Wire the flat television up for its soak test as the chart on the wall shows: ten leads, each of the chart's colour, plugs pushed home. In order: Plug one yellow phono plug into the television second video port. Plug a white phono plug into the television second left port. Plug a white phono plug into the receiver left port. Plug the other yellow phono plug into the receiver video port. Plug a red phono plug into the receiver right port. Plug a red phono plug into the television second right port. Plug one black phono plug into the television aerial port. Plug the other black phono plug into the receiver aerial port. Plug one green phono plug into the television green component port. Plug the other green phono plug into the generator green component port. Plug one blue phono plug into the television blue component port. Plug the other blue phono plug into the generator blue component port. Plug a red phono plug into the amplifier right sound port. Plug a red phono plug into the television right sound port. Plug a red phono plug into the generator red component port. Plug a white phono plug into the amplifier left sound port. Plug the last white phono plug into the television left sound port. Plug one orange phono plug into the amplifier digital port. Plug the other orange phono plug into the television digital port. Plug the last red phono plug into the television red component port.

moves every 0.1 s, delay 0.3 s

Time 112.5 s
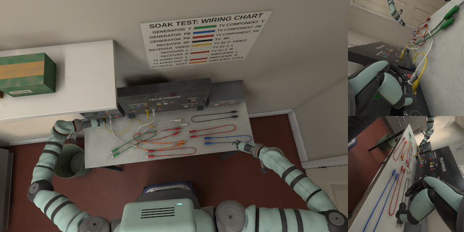C574 R580773299514591538405501531009t514524591i515555592m505537562e621690221 L404788329529585545407535494008t515476591i515446592m506464560e368735244

R492505512501513500500 L488488463498494506500
R491505516501516500500 L486486456497493507500
R491504518501518500500 L485485453497493506500
R491505517501518500500 L484485452498494506500
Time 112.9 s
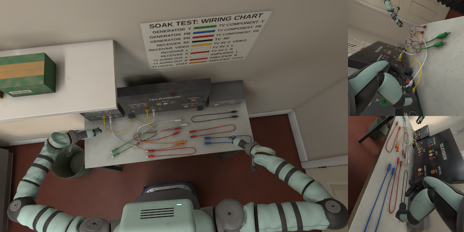C574 R576776304520592534412502548009t514524591i515555592m505537562e620689230 L399784315517588545405527485008t515476591i515446592m506464562e359725230

R491505515501518500500 L484485453498494507500
R492505513501518500500 L484485453497494507500
R492505511501517500500 L485486455497493507500
R492506510501517500500 L486486458497493507500
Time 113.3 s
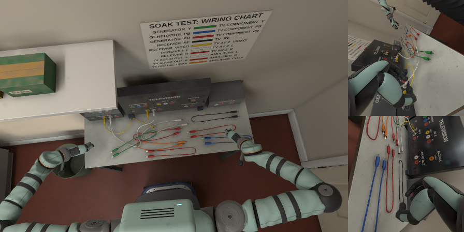C574 R572779311528592528428501569009t514524591i515555592m505537562e619692242 L392777294503590543405516474008t515476591i515446592m506464562e356705212

R493506509501518500500 L488488465497493506500
R492506509500518499500 L491491474498494505500
R491506510500517499500 L494495485499497503500
R490506511500517500500
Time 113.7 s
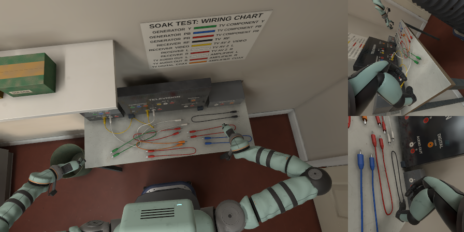C574 R569782316535592521449500586009t514524591i515555592m505537562e616695254 L385772276488591539407504463008t515476591i515446592m506464562e363680204

R490507512500516500500
R491506512500515499500
R493505509500512500500
R495503507501509500500
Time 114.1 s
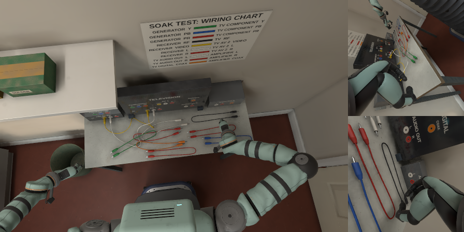C574 R565785321539592510474500596009t514524591i515555592m505537562e610700267 L383770270483591537409500459008t515476591i515446592m506464562e367673201

R498501504501505500500
hold
R500499499500500500500
hold
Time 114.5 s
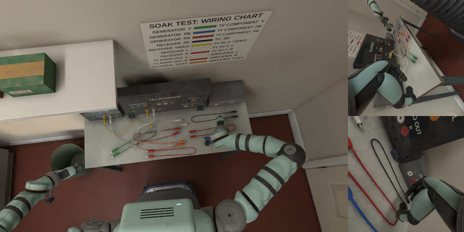C574 R562788325540591504490500600009t514524591i515555592m505537562e603703276 L382771271483591537409500459008t515476591i515446592m506464562e367673201

hold
hold
R501498500
hold
R501499499
R501499499
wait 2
B500502500
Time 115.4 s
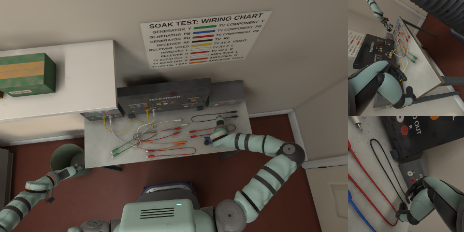C574 R562788325540591504491500600009t514524591i515555592m505537562e603704277 L382770271483591537409500459008t515476591i515446592m506464562e367673201

B500511500
B500524500
B499537500
B499547499
B499555499
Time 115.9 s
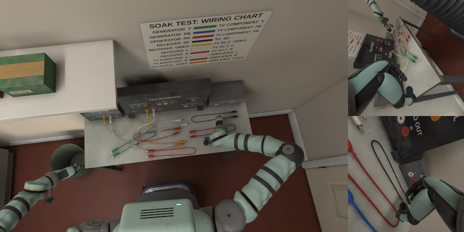C574 R560788325540592504491500600009t514524591i515555592m505537562e601704276 L381770270483591537409499459008t515476591i515446592m506464562e365673201

B499560500
B500561500
B500559499
B499554499
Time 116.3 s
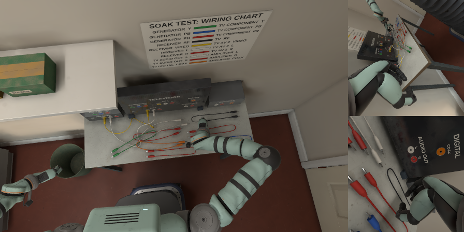C574 R537788322541591504491500600009t514524591i515555592m505537562e581704274 L357771267483591537409500459008t515476591i515446592m506464562e346673198

B499547500
B499537500
B500524500
B500511500
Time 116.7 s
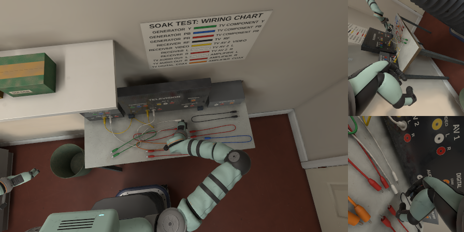C574 R512788319541591503491500600009t514524591i515555592m505537562e556704270 L332771264484591537409500459008t515476591i515446592m506464562e320673195

hold
hold
hold
hold
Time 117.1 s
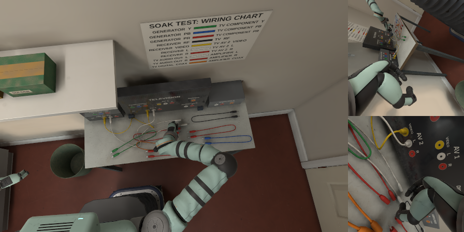C574 R503788317541591503491500600009t514524591i515555592m505537562e545704268 L323771263484591537409500459008t515476591i515446592m506464562e309673193

hold
hold
hold
hold
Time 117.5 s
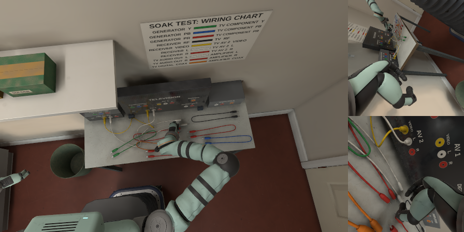C574 R504788317540591503491500600009t514524591i515555592m505537562e544704268 L324770263483591537409500459008t515476591i515446592m506464562e309673193

R501501505
R501504511
R500504513
R500503511
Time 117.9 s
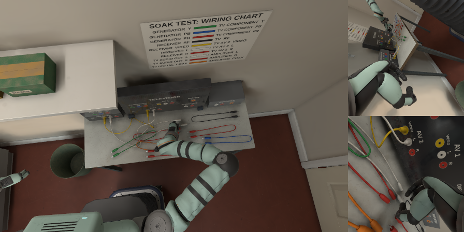C574 R504788318540591503491500600009t514524591i515555592m505537562e544704268 L324770263483591537409500459008t515476591i515446592m506464562e309673193

R501501506
hold
R500499499
hold
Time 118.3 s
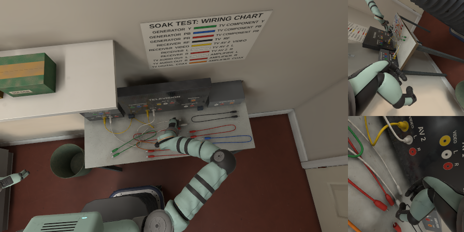C574 R504790323541591503491500600009t514524591i515555592m505537562e543705271 L324771263483591537409500459008t515476591i515446592m506464562e309673193

hold
hold
R490502498501499500500
R480506496501497500500
R478511496500497501500
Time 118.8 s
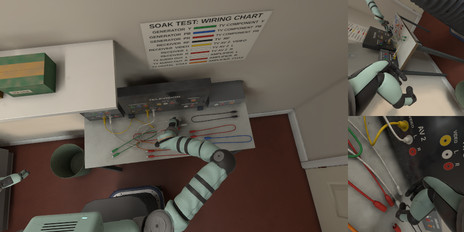C574 R504790323541591503491500600009t514524591i515555592m505537562e542706271 L324771263483591537409500459008t515476591i515446592m506464562e309673193

R482516497500497501500
R491519498500498500500
R501519499e493511505
R508511500
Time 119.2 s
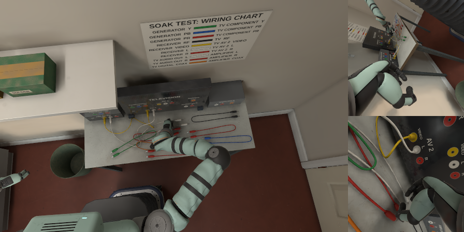C574 R496795322540592505487500599009t514524591i515555592m505537562e539709274 L324771263483591537409500459008t515476591i515446592m506464562e309673193

R513502501
R516499501
R517499501
R515501501
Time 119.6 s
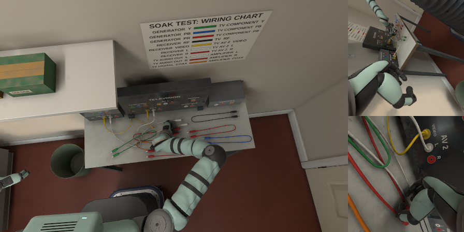C574 R497801323540591506486500599009t514524591i515555592m505537562e536713276 L324771263484591537409500459008t515476591i515446592m506464562e309673193

R513503501
R508502500
Ri499501501
Ri499501502
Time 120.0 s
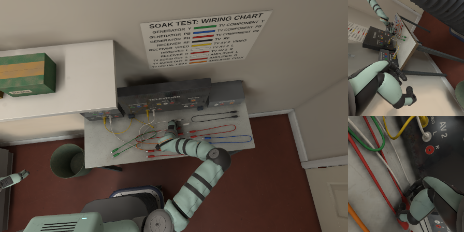C574 R503802323540592506486500599009t514524591i515555591m505537562e540712273 L324771263484591537409500459008t515476591i515446592m506464562e309673193

Rt500503500i499499502
Rt500505500i500497502
Ri500496501
Ri500496501
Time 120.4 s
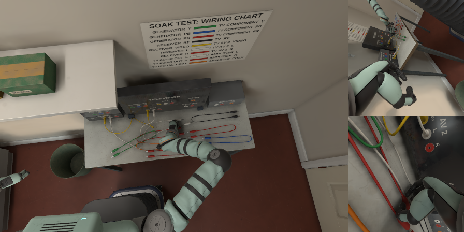C574 R504802324540592506486500599008t514524591i515554591m505537562e541712272 L324771263484591537409500459008t515476591i515446592m506464562e309673194

Rt500502500i500501500
hold
Rt500498499i500498500
Rt501501498i501494499m500500498
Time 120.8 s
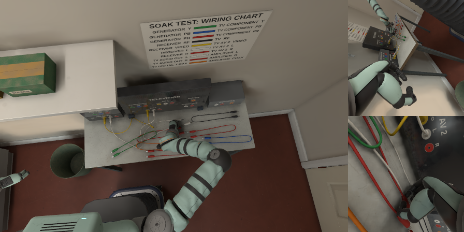C574 R504802324540591506486499599003t515528591i515552591m505537562e541712272 L324771263484591537409500459008t515476591i515446592m506464562e309673194

Rt501504497i502491498m500500497
Rt501506497i502491497
R502500498t500506497m500500497
R501493498
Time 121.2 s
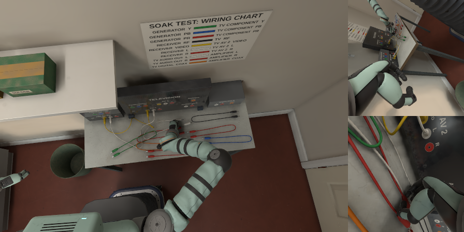C574 R504802324540591506486499599003t515528589i515551590m505537561e541712272 L324771263484591537409500459008t515476591i515446592m506464562e309673193

R501485498m500500497
R500481499t501507497i501492496
R500482499i500492496m500500497
R500488499
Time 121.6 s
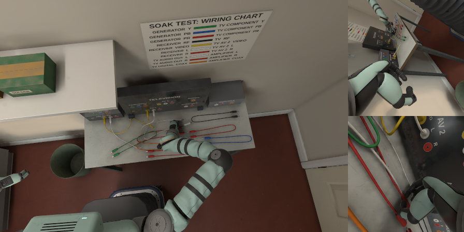C574 R504800324540591506486500599001t515529589i516549591m505537558e541712272 L324771263483591537409500459008t515476591i515446592m506464562e309673193

hold
Rm500500498
hold
R499497499t501509496i502491496m500501498
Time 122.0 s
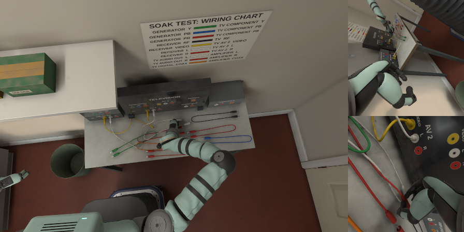C574 R504794323540592506486500599002t515529590i515549591m505537555e543708270 L324770263483591537409500459008t515476591i515446592m506464562e309673193

R494489498500496500500t501510495i502490495e500492500
R489480497500493500500e500487499
R485476495500491500500t501511495i502489494e500488498
R484474495500490500500e501486497
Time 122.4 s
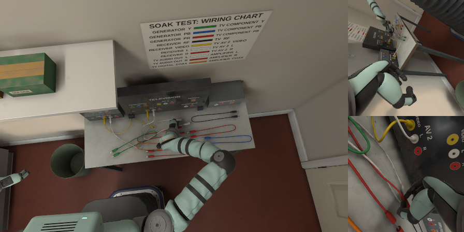C574 R504793323540592506485500599002t515528590i516549591m505537553e543708270 L324770263483591537409500459008t515476591i515446592m506464562e309673193

R484473495500490500500
R483472495500490500500
R483473495500490500500
R483475496500489500500
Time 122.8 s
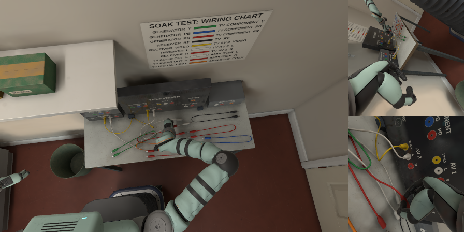C574 R497783322539591512471500596002t515528590i516548592m505538553e544701269 L324771263483591537409500459008t515476591i515446592m506464562e309673193

R483480497501487502500
R482487498501486503500
R481494499501484504500
R479499499502483505500
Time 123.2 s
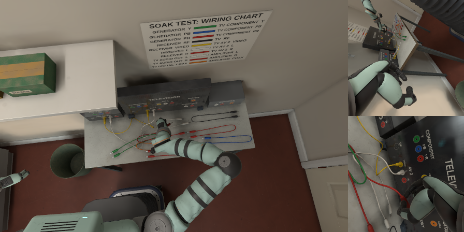C574 R489772321536591519455499589002t515529590i516548592m505538553e544696267 L324770263483591537409500459008t515476591i515446592m506464562e309673193

R475504500503483506500
R471507500502483506500
R468510500502483506500e490509513
R465512500503482506500
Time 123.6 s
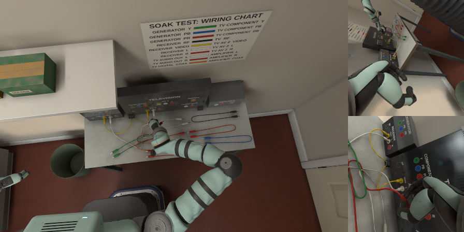C574 R479770321524593529435493576002t515529590i516548592m505538553e545696266 L324770263483591537409500459008t515476591i515446592m506464562e309673193

R463511500502482506500
R464509500502483506500
R464506500503483506500
R464504500503482506500
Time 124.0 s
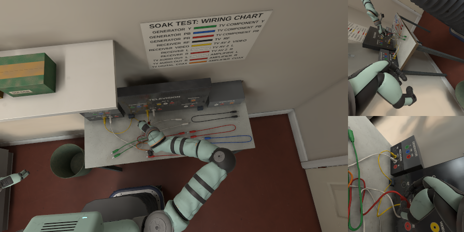C574 R463775322508593536418485555002t515529590i516548592m505538553e541700271 L324771263483591537409500459008t515476591i515446592m506464562e309673193

R465503500502482506500
R466503500502483506500
R468506501502483506500
R471510500502483506500
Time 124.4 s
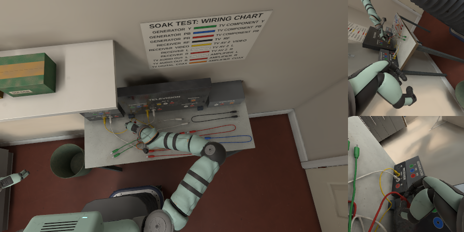C574 R446778322490591539408477531002t514529590i516548592m505538553e535707278 L324770263483591537409500459008t515476591i515446592m506464562e309673193

R475517500503483506500
R478523501503483505500
R481526505502486504500
R484525509501491503500
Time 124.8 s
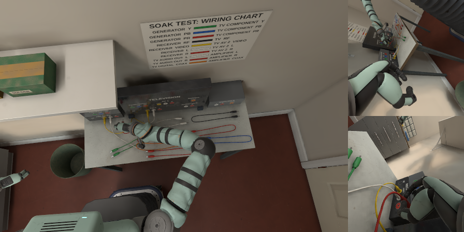C574 R432782323472589537405468505001t514529590i516548592m505538553e526712283 L324771263483591537409500459008t515476591i515446592m506464562e309673193

R489518512501496502500
R494510513
R498504508
hold
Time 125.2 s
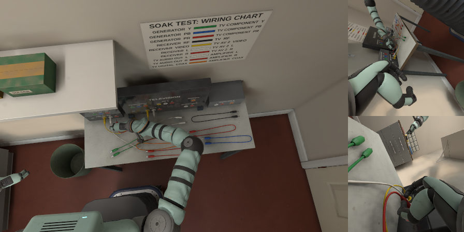C574 R423794326461586533408463487001t514529590i516548592m505538553e517724286 L324771263483591537409500459008t515476591i515446592m506464562e309673193

R501498499500500500500
hold
hold
R502499499
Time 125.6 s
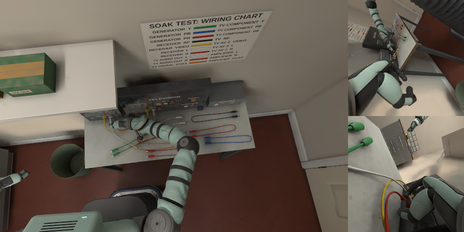C574 R422796329461586533408463487001t514529590i516548592m505538553e513727287 L324771263484591537409500459008t515476591i515446592m506464562e309673193

R504500500
R503499502
R502499504
R501499504
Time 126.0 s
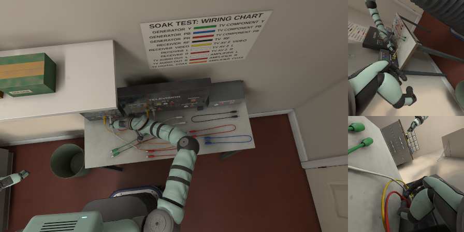C574 R422796329461586533408463487001t514529590i516548592m505538553e513727287 L324771263484591537409500459008t515476591i515446592m506464562e309673193

R500498504
hold
hold
hold
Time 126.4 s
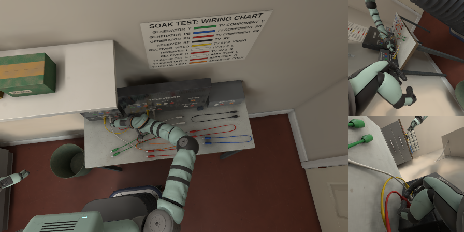C574 R423796331461586533408463487001t514529590i517548592m505538553e513727287 L324771263484591537409500459008t515476591i515446592m506464562e309673193

hold
R500497502t501513493i502488492
R499496502t502520488i503482487m500500501
R500496503t502521486i504480485
R501497503501500501500t502522485i505480484
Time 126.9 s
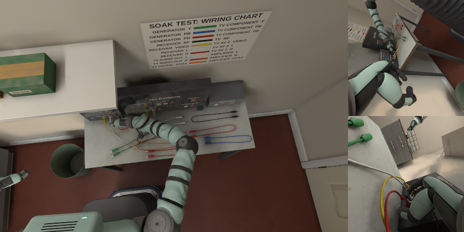C574 R423796331461586533408463487001t515529590i516548592m505538553e512727287 L324771263484591537409500459008t515476591i515446592m506464562e309673193

R501497504m500500499
R501498503501499500500i505479484
R501498504502499500500
R501499505
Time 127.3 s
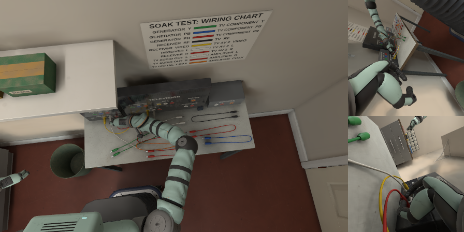C574 R422795332460585533408463487001t516529591i515548592m505538553e512727288 L324771263484591537409500459008t515476591i515446592m506464562e309673193

R502499506501500500500
R502499507501500500500
R502499508502500500500
R502500509
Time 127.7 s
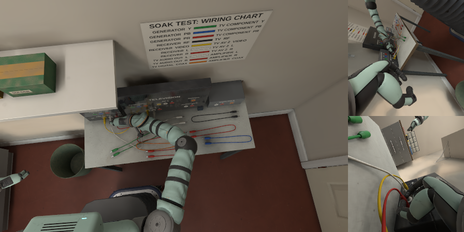C574 R422795333459585534409462484001t517529591i515548592m505538552e511727288 L324770263484591537409500459008t515476591i515446592m506464562e309673193

R502500510501500500500
R501500509501500500500
R502500508
hold
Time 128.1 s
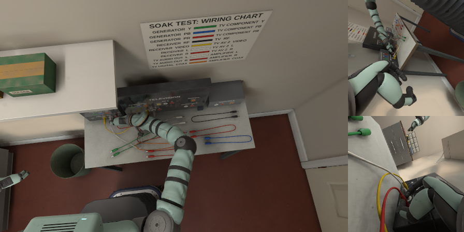C574 R422795334459584535409463483001t518529591i515548592m505538552e510728288 L324770263484591537409500459008t515476591i515446592m506464562e309673194

hold
R503500504t499512494i502488494
R503500502t499500500i500499500
R503500501t500499500i500501500
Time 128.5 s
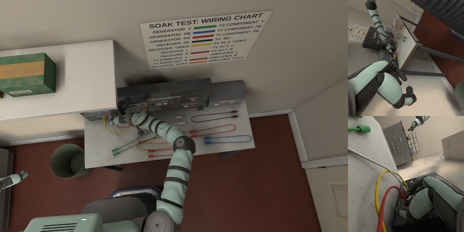C574 R421795335459584535409463482001t518529590i516548592m505538552e509728288 L324770263484591537409500459008t515476591i515446592m506464562e309673194

R503499501t500498500i500502500
R505491497t500497500i499502499
R509483492t500499500i500499500
R512479485500503500500t499496500i499504500m500500502
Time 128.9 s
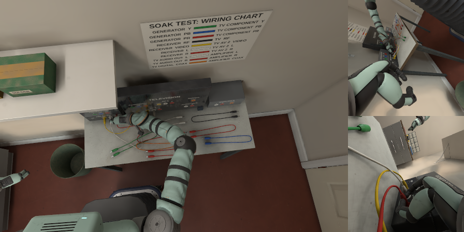C574 R422795335459584536409463483002t518529590i516550592m505538552e510728288 L324771263484591537409500459008t515476591i515446592m506464562e309673194

R514479481499507499500t498497500m500499505
R516481486497512497500t497497500m500500506
R517483493496516496500t497499500m500500505
R521487496496517495500m500500505
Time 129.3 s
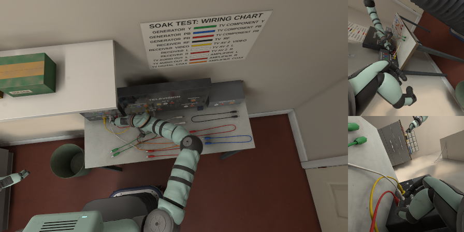C574 R426788331461584537408463486006t518526590i515552592m505538553e516723287 L324771263484591537409500459008t515476591i515446592m506464562e309673193

R526490496497517495500m500499504
R533492495497517495500
R539495494496517495500
R543499494496517495500m500500501e522487485
